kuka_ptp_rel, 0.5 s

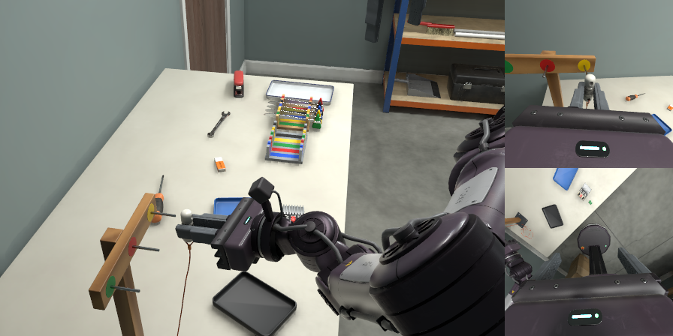R joints 159 -1 -113 84 -80 71 166, 373 48 1359, 0 0 -100, 0 -100 0, 110. L joints 47 113 -103 142 57 -40 -114, 410 464 1132, 89 41 -21, 43 -91 0, 17. Torso joints 811. Camera -90 779 1657, 61 -54 -58, -67 -75 0

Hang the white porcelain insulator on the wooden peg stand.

L: PTP_REL {A1 1.06, A2 0.10, A3 3.35, A4 -3.09, A5 -6.72, A6 -0.59, A7 5.61}
L: GRIP(0.0)
